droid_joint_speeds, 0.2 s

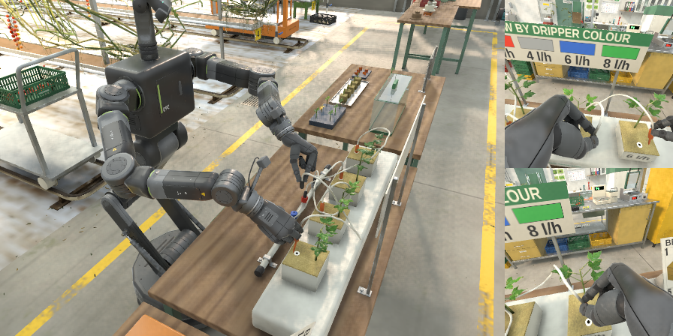R joints 71 44 -59 61 73 -45 51, 705 -313 231, 28 60 -75, 90 -43 -1, 0, tips 15 37 125, 17 53 126, 7 44 68, -10 41 61, -22 40 55. L joints 87 -1 -83 61 44 -58 108, 652 -148 275, 24 -59 -77, -93 -38 1, 0, tips 15 -36 125, 17 -53 126, 6 -44 68, -10 -41 61, -22 -40 55. Torso joints 335. Base. Camera 953 -1012 917, -40 73 -56, 88 47 -1

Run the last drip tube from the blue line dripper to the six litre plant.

[-0.23, -0.03, 0.28, -0.18, 0.56, 0.21, -0.38, 1.00, 0.000, 0.000, 0.000, 0.000, 0.000, 0.000, 0.000, 0.000, 0.000, 0.000, 0.000, 0.000, 0.000, 0.000, 0.000, 0.00, 0.00, 0.00, 0.00, 0.00, 0.00, 0.00, 1.00, 0.000, 0.000, 0.000, 0.000, 0.000, 0.000, 0.000, 0.000, 0.000, 0.000, 0.000, 0.000, 0.000, 0.000, 0.000, 0.000, 0.000, 0.000, 0.00]
